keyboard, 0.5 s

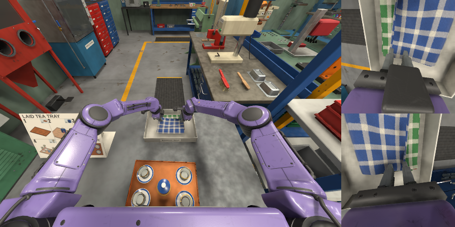R 82 683 518, -24 95 21, -14 -24 96, 25. L -72 682 527, 21 95 21, -12 24 -96, 26. Base. Head 0 50. Camera 1542, 0 77 64, 100 0 0

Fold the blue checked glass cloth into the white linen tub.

R> f1 w29 i6 L> w27 i6
